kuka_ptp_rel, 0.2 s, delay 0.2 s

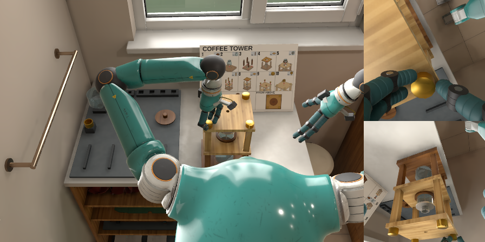R joints 61 86 -21 131 -61 76 79, 328 -172 1133, 14 53 -84, -97 24 0, 126, tips 0 -75 146, 12 74 147, -12 74 147. L joints 102 61 -60 125 -68 99 -117, 316 125 1107, 2 2 -100, -90 44 -1, 26, tips 0 22 145, 12 -16 144, -12 -26 147. Torso joints 485. Base. Camera -471 95 1971, 67 10 -74, 11 -99 -4

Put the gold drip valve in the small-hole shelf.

R: PTP_REL {A1 0.10, A2 -0.10, A3 -0.08, A4 -0.03, A5 -0.07, A6 0.05, A7 0.07}
L: PTP_REL {A1 -0.06, A2 0.08, A3 0.00, A4 -0.06, A5 -0.03, A6 0.01, A7 -0.15}
L: GRIP(34.9)
L: SET_thumb({thumb_x 0.0, thumb_y -1.1, thumb_z 0.6})
L: SET_index({index_x 0.0, index_y 4.4, index_z 0.6})
